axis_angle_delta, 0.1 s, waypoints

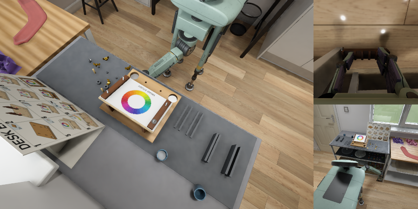R 611 -406 46, -1 3 -100, -3 100 3, 59. Base. Camera 990 241 1375, -34 -18 -92, -57 82 5

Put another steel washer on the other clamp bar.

position: 1.0 0.1 -0.2; gripper: 5.0
base: 0.1 0.0 0.0
